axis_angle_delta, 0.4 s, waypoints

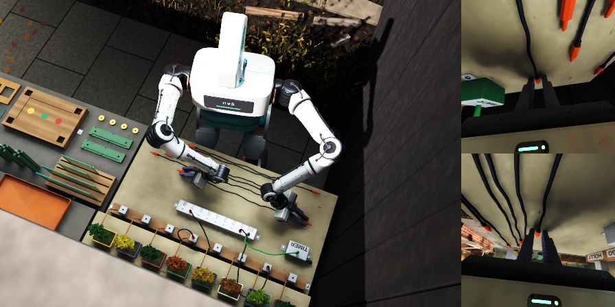R 358 -167 17, -18 -69 -70, 97 -25 0, 19. L 498 389 17, 17 69 -71, -97 24 0, 19. Base. Camera 990 117 1793, -39 -5 -92, -15 99 2

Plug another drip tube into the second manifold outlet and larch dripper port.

right position: 0.0 0.0 0.0; gripper: 0.0
left position: 0.0 -0.1 -0.1; rotation: -0.13 -0.71 -0.70 0.1; gripper: 0.0
base: 0.0 0.0 0.0
